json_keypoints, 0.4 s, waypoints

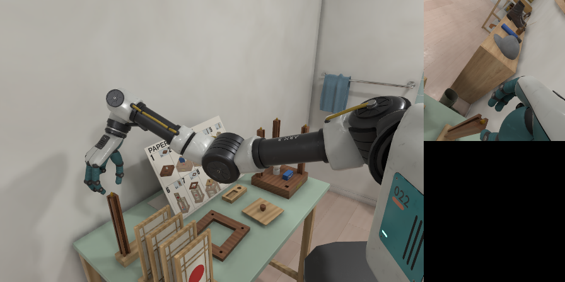R 601 -391 285, 0 0 -100, 64 77 0, 37, tips 15 21 124, 23 73 126, 6 73 126, -10 40 66, -21 39 60. Base. Camera 292 261 714, 3 -90 -43, -100 -2 -4
{"arm": {"points": [601.0, -391.3, 404.7, 582.5, -413.1, 284.7, 619.3, -369.2, 284.7], "thumb": [15.1, 20.9, 124.3], "index": [23.4, 72.9, 125.5], "middle": [6.4, 73.4, 125.5], "ring": [-9.7, 40.2, 66.1], "little": [-20.9, 39.0, 59.8]}, "base": [0.0, 0.0, 0.000]}

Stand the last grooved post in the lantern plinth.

{"arm": {"points": [600.3, -391.9, 367.0, 581.7, -413.8, 247.0, 618.8, -369.9, 247.0], "thumb": [15.2, 20.4, 124.5], "index": [23.3, 72.9, 125.8], "middle": [6.4, 73.6, 125.5], "ring": [-9.8, 39.8, 65.4], "little": [-20.6, 39.0, 59.9]}, "base": [0.1, 0.2, 0.001]}
